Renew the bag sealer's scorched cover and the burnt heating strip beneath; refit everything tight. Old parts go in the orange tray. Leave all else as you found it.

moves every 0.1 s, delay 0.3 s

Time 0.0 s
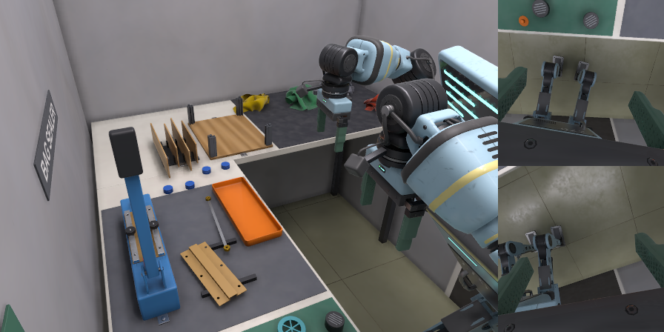C532 R552614467500600500479500598110e616577506 L555603369501600500479500598110e587584309

hold
R500498500 L500498500
R501494500e499498503 L501494500e501495501
R501489500e498494504 L501489501e502489501
R501485500e498488504 L501485501e503484501
R500481500e499484503 L501481500e504481501
R500477500e499481501 L500476500500500501500e505478503
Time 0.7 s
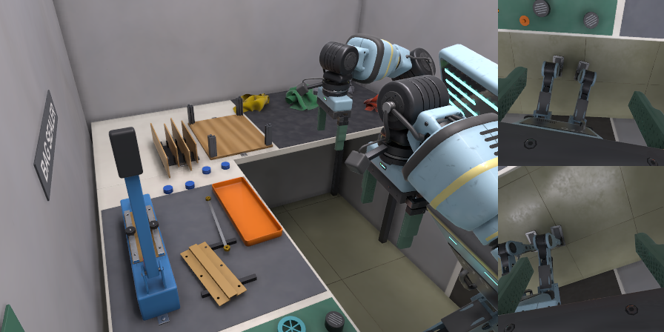C532 R553611467499600500478500598110e615577507 L555601369501600500479500598110e588583309

R500475500500500500500e500481500 L500475500e505478505
R500477500e500481500 L500477500e505479504
R500480500e500482500 L500480499e504480502
R500481500e501482500 L500481499e504481502
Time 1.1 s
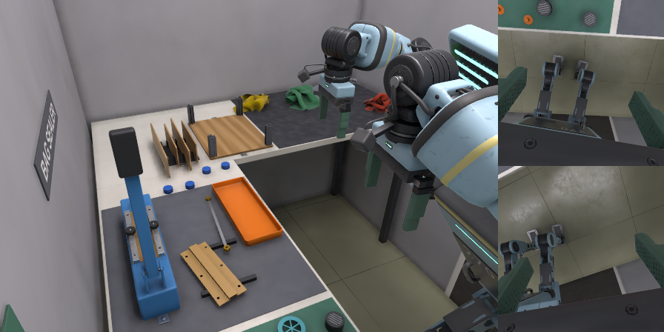C532 R553604467499600500478500598110e615570508 L555593369500600500479500598110e590575310

R500481500e501482500 L500481500e503481502
R500480500500500501500e501482500 L500480500e503480503
R500481500e501482501 L500481500e503480502
R500480500e500481500 L500480500e503480502
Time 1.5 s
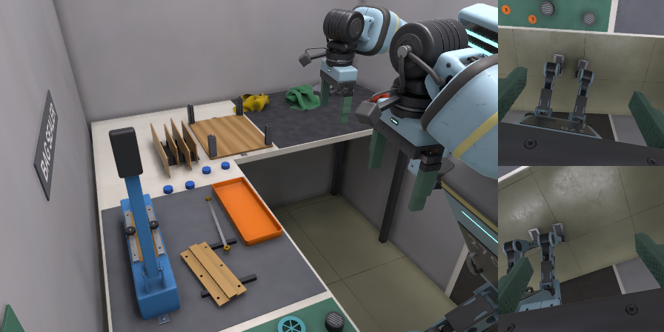C532 R553594467499600500478500598110e615562507 L555583369500600500479500598110e592565312

R500481500e500480500 L500480500e503480502
R500480500e501479500 L500479500e504479502
R500479500e501479499 L501479501e504478503
R500478500e501479499 L501478501e504479503
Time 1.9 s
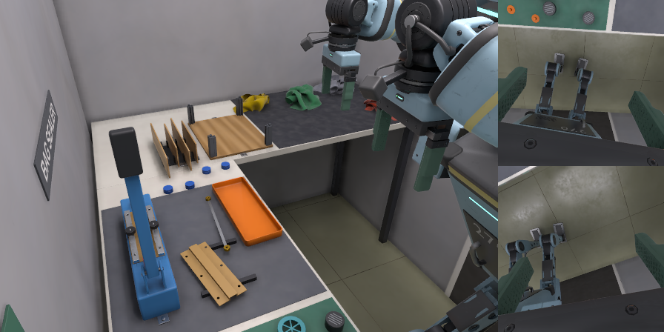C532 R553584467498600500478500598110e615553507 L555573369500600500479500598110e593557313

R501479500e501479500 L500479500e504479502
R500480500e501479500 L500480499e503480502
R500479500e501479500 L500479500e504479502
R500480500e502478500 L500480500e504479503
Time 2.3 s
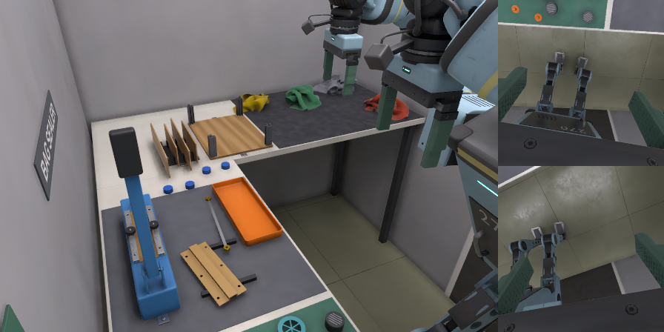C532 R553574467498600500478500598110e615544507 L555564369500600500479500598110e595547314

R500480501e502477500 L500480500e504479502
R500480500e502477500 L500480500e504480503
R499482500e501477500 L499481500e504481503
R499487500e501478501 L498487499e504483501
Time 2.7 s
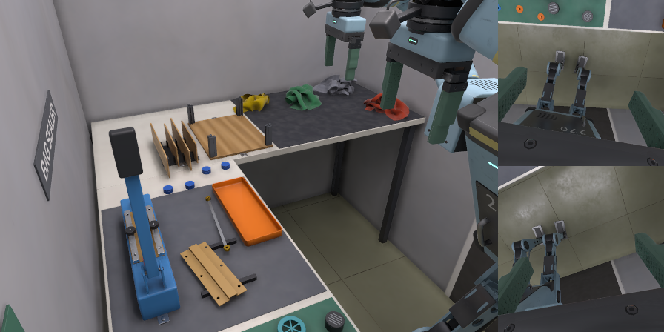C532 R553565467498600500478500598110e616534507 L556554369500600500479500598110e597538315

R498492500e500483501 L498493500e503486500
R498498500500500499500e497492500 L498498500500500499500
R499501500 L498502499
hold
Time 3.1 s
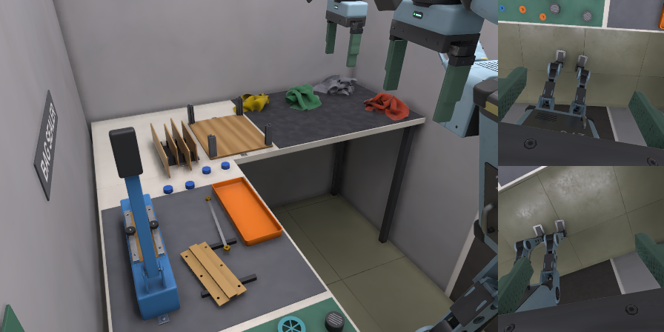C532 R553558467498600500478500598110e616524507 L555547369500600500479500598110e598529316

L501497500
hold
hold
R500500500
